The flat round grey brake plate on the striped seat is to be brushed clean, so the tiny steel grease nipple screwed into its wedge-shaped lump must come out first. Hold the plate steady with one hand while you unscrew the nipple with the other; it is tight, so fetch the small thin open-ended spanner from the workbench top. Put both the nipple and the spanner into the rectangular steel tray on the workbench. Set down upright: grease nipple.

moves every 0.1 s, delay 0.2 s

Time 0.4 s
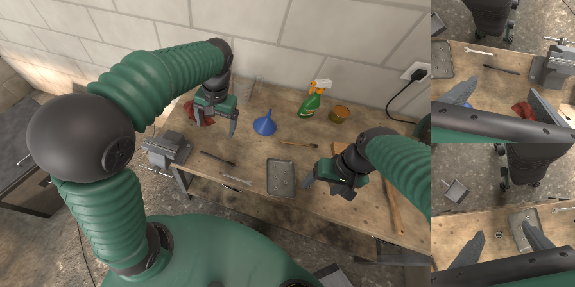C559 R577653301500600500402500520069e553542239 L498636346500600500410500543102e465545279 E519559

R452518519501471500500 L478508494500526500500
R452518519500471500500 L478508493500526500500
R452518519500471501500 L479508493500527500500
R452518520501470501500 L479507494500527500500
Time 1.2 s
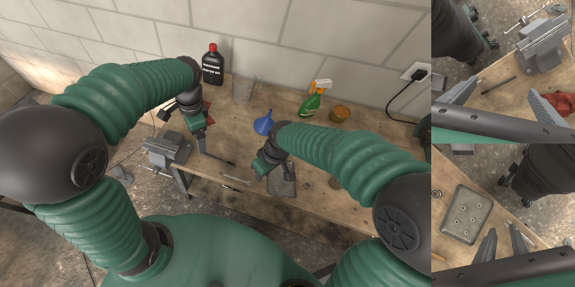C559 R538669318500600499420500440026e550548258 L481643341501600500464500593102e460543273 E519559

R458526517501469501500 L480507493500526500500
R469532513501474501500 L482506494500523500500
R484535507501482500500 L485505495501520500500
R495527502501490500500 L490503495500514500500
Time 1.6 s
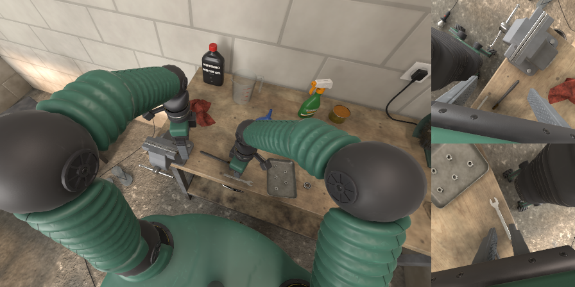C559 R520679326500600500453500412026e545557272 L473647339500600500500500600102e458542271 E519559

R500512499
R502501499501499501500 L500499497500501501500
hold
L501498499
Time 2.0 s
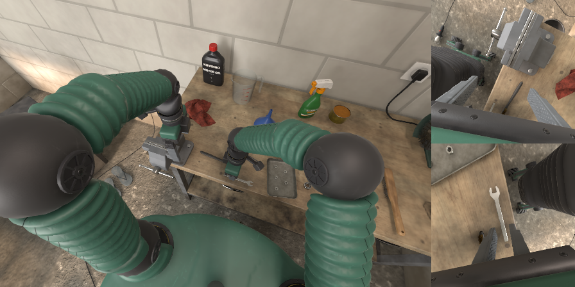C559 R517689327500600500465500406026e543563279 L469649338501600500517500599102e458542270 E519559

hold
hold
R501498498 L501498498
R501497498 L501497498
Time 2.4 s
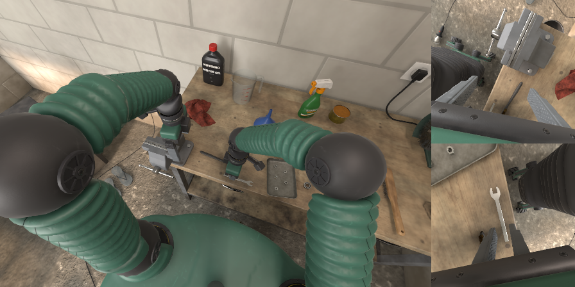C559 R518689327500600500465500406026e543563279 L469648338500600500517500599102e458542270 E519559

R501497498
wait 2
R500500499
R501505499
R501511499
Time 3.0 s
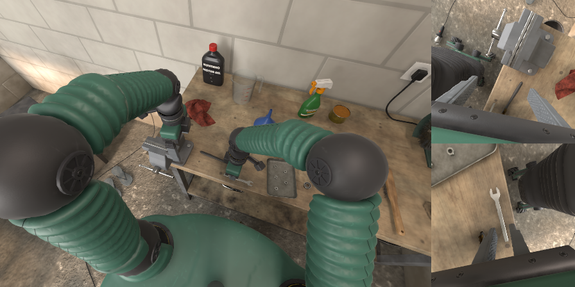C559 R518688327500600500465500406026e543563279 L469648338500600500517500599102e457542270 E519559

R501514499
R501514499
R500511499500500500500
R500508498
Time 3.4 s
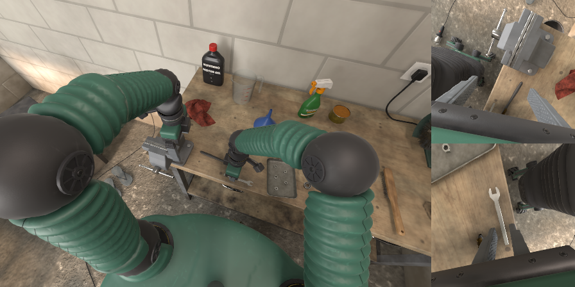C559 R518693327500600500465500406026e543566282 L469648338500600500517500599102e457542270 E519559

R500505499
R501504499
hold
hold
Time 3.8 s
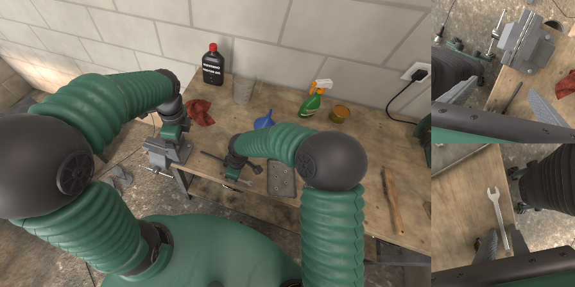C559 R518697327500600500465500406026e542568283 L469648338500600500517500599102e458542270 E519559

R501500499
R501501499500500500474
hold
hold
hold
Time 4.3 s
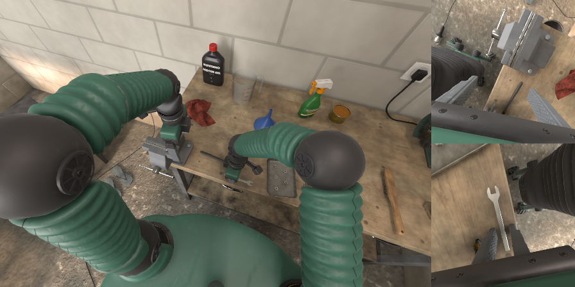C559 R518698327500600500465500406024e542568284 L469648338500600500517500599102e458542270 E519559

R500498498
R500484498
R501466499
R504452498
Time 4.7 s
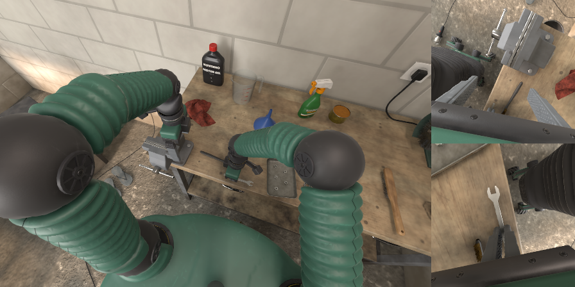C559 R518697326500600500465500406008e542567283 L469648338500600500517500599102e458542270 E519559

R510448495 L501498497
R523456489
R536466483
R545475479
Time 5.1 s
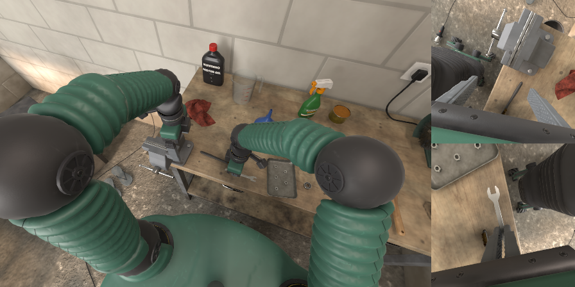C559 R520681326500600501465501406008e546559274 L469648338500600500516500599102e458542270 E519559

R549481478
R550484477
R550484476499499499500
R550483477
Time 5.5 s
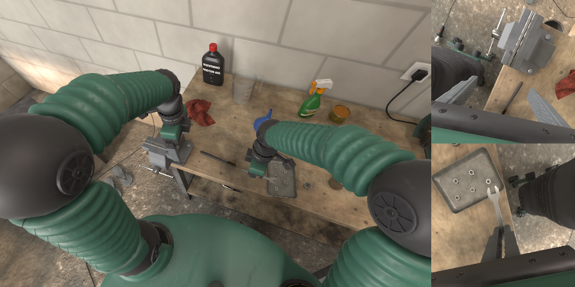C559 R536670319499600501465500406008e553550261 L469648338500600500517500599102e457542270 E519559

R549483477
R549484477
R549484477
R549484477
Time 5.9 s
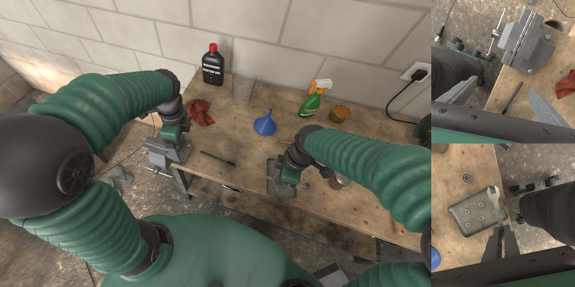C559 R559662309500600500466500406008e556544246 L469648338500600500517500599102e457542270 E519559

R548484478
R544485480
R537487483500499499500
R522492489
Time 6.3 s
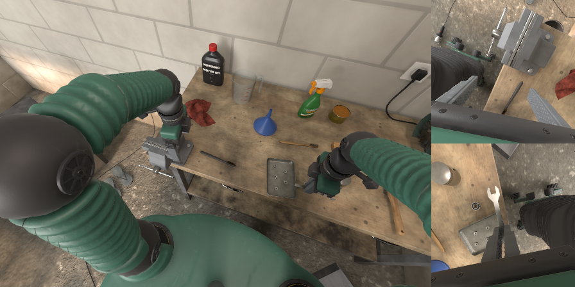C559 R577657301500600500466500406008e556543240 L469648338500600500517500599102e457542270 E519559

hold
hold
hold
hold
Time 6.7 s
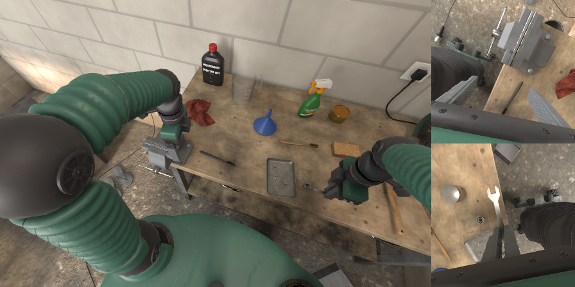C559 R587654296500600500467500406008e556542238 L469648338500600500517500599102e457542271 E519559

hold
R499499499
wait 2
E494499
E478496
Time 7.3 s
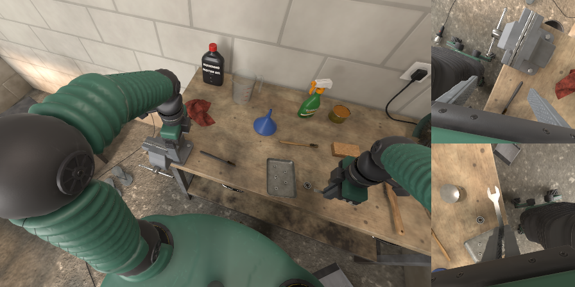C559 R587654296500600500467500406008e557542238 L469648338500600500517500599102e457542270 E519559

E453492
E424488
E396484
E372480
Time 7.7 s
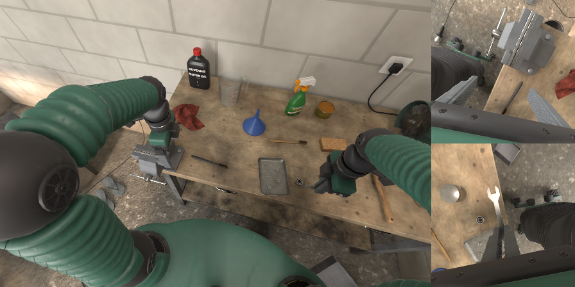C558 R579654306500600500478500402008e556543245 L457648333500600500505500600102e453542265 E513558

E353476
E340474
E334473
E335473
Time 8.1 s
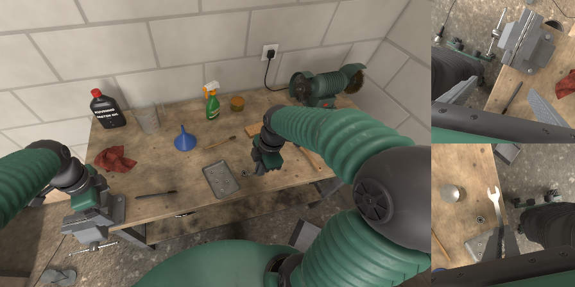C552 R520656339500600500542500409008e538544276 L406650286500600500443500582102e444544229 E475552

E343474
E357477
E378480
E403485
